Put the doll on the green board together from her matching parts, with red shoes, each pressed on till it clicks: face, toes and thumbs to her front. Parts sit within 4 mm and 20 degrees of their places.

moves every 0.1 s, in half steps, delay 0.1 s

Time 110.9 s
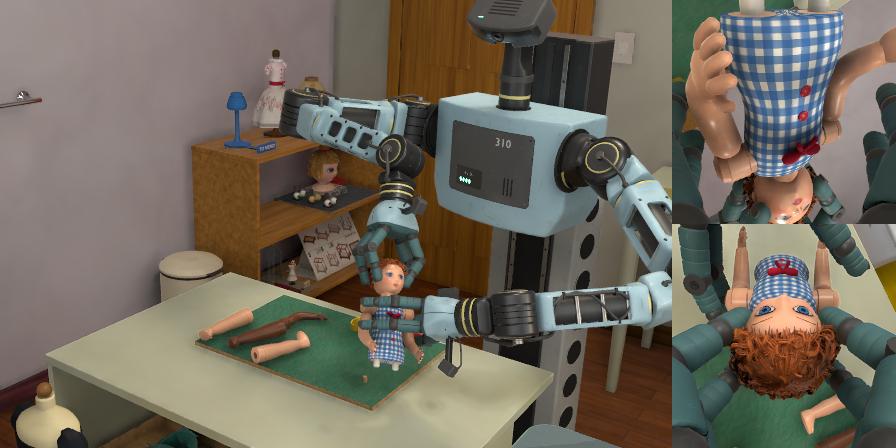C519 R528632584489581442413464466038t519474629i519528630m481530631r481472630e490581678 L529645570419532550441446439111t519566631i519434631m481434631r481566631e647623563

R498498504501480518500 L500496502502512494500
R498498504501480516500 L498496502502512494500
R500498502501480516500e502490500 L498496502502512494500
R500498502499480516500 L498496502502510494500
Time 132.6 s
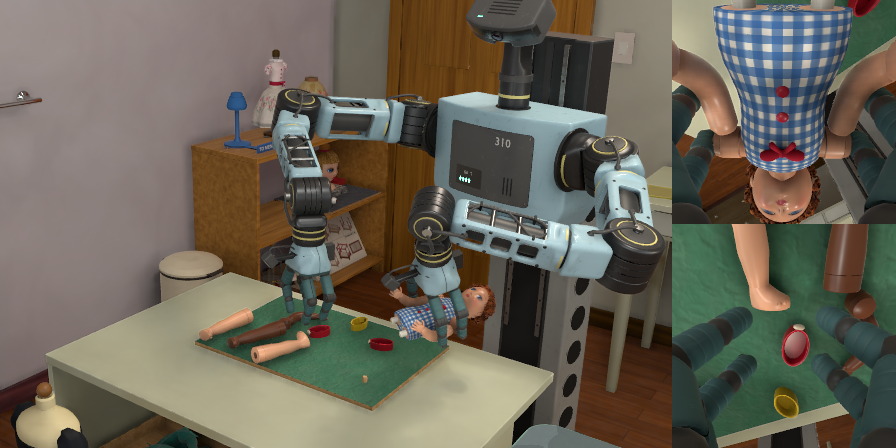C519 R492658610498600499446500584039t518473631i519528631m481527631r481472631e486584686 L550646583514592536463471588095t518555631i519443631m481446631r481553631e618608557

R423472414496488506500
R442502435494490506500
R464522460
R481522481
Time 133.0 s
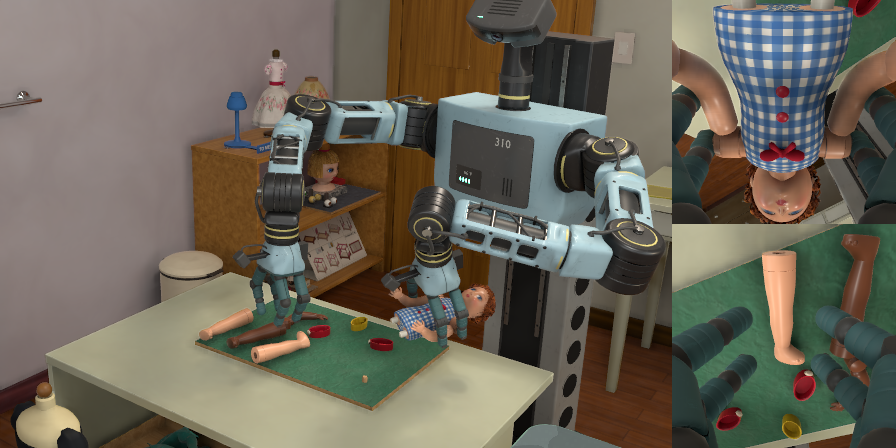C519 R481655597496600498441500581039t518473631i519528631m481527631r481472631e491584675 L550646582514592536463471588095t518555631i519443631m481446631r481553631e618609557

hold
hold
hold
R502500502500500500500
hold
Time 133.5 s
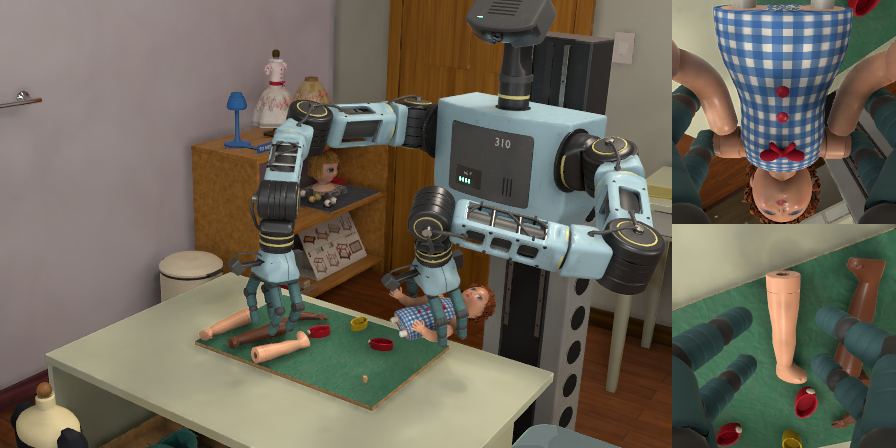C519 R479657596495600496440500580039t518473631i519528631m481527631r481472631e492587672 L550646583514592536463471588095t518555631i519443631m481446631r481553631e618609557

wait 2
R500516502
R498536500
R498556500
R496566500
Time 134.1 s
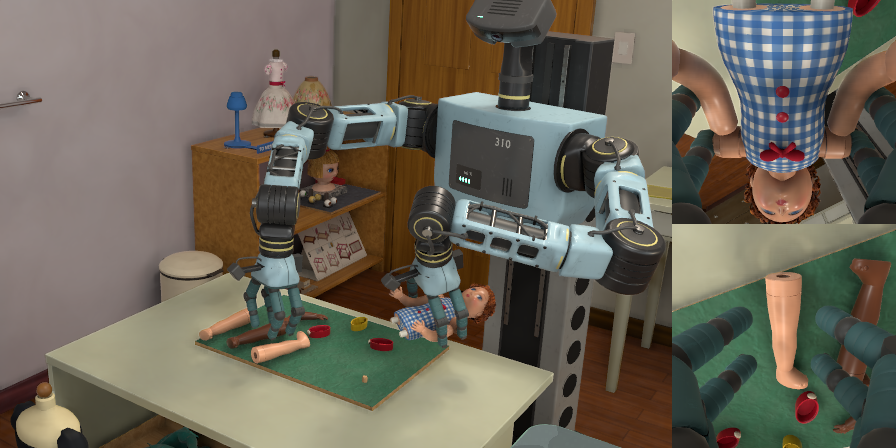C519 R479660595496600497440500580039t518473631i519528631m481527631r481472631e492588672 L550646583513592536463471588095t518555631i519443631m481446631r481553631e618609557

R498560500
R498550500
hold
R500514502
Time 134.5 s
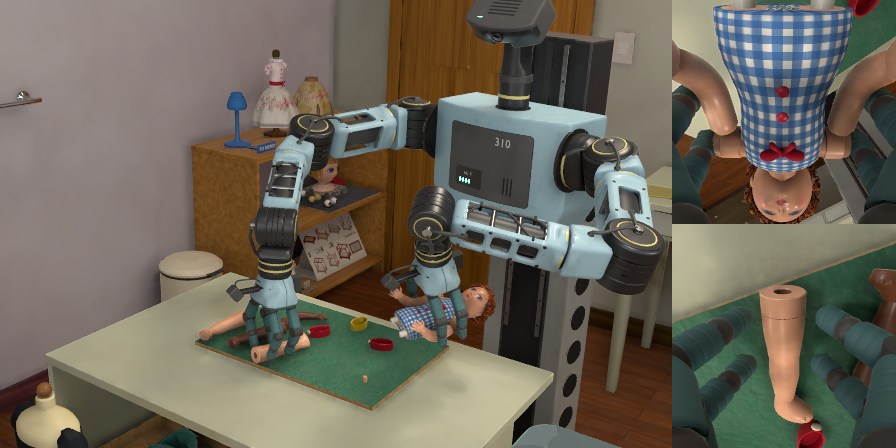C519 R479669595496600497440500580039t518473631i519528631m481527631r481472631e493593670 L550646583514592536463471588095t518555631i519443631m481446631r481553631e618609557

hold
hold
hold
Rt500505500i500495500m500495500r500504500
hold
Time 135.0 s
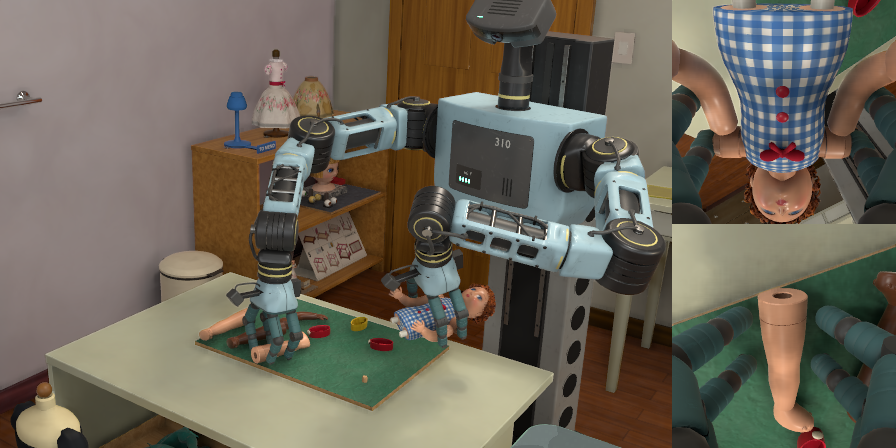C519 R478671595495600497440500580039t518473631i519528631m481527631r481472631e493595670 L550646583514592536463471588095t518555631i519443631m481446631r481553631e618609557

Rt500505500i500495500r500504500
Rt500505500i500495500m500495500r500504500
Rt500505500i500495500m500495500r500504500
Rt500505500i500495500r500504500
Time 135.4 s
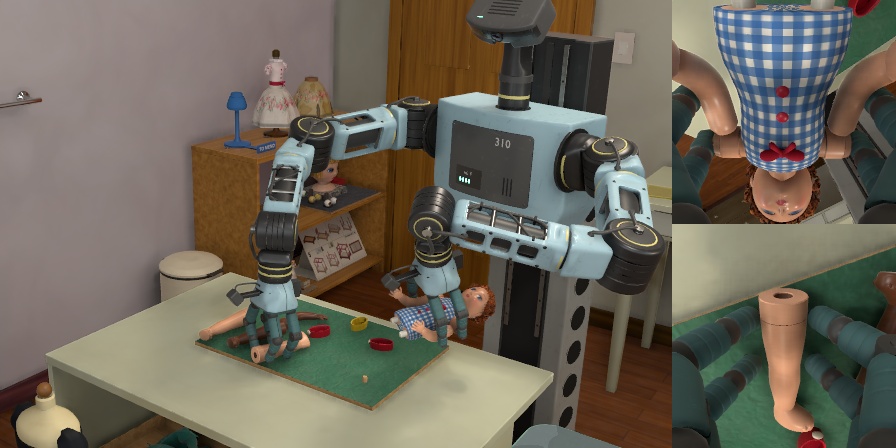C519 R478671595495600497440500580027t518479631i519522631m481521631r481477631e493595670 L550646583514592536463471588095t518555631i519443631m481446631r481553631e618609557

Rt500499500i500501500m500495500r500504500
Rm500495500r500504500
Rm500501500r500504501
Rt500502499i500497499m500499499r500501500
